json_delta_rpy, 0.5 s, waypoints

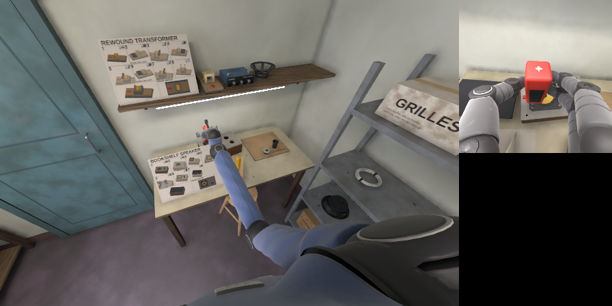R 1026 -187 1075, 86 -1 -52, 1 -100 3, 35, tips 0 -27 175, 15 30 178, -15 30 178. Base. Head -20 44. Camera 133 -32 1753, 67 -24 -70, -34 -94 0

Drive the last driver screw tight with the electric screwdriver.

{"arm": {"position": {"x": -0.4, "y": -0.2, "z": -11.0}, "rotation": {"roll": 0.0, "pitch": 0.3, "yaw": 0.0}, "grip": 0.13, "thumb": {"thumb_x": 0.0, "thumb_y": 32.2, "thumb_z": -14.0}, "index": {"index_x": 0.0, "index_y": -29.1, "index_z": -11.0}, "middle": {"middle_x": 0.0, "middle_y": -28.7, "middle_z": -10.3}}, "base": {"forward": -0.4, "left": 0.2, "turn_left": 0.0}}
